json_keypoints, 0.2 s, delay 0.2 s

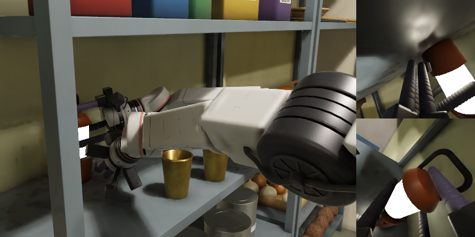R 954 -222 124, 64 75 -16, 7 14 99, 79. L 879 -257 23, 68 -45 -58, 69 65 31, 9. Camera 428 456 374, 33 -91 -26, -94 -35 1
{"right": {"points": [877.0, -312.4, 142.7, 950.2, -229.2, 75.0, 957.4, -215.0, 172.8]}, "left": {"points": [797.9, -203.8, 93.4, 889.3, -248.1, 27.8, 869.4, -266.8, 19.1]}}

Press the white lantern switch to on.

{"right": {"points": [877.5, -312.0, 140.8, 948.5, -231.3, 60.4, 960.0, -213.2, 178.6]}, "left": {"points": [781.3, -200.6, 102.7, 869.9, -247.5, 36.0, 856.1, -260.6, 29.9]}}
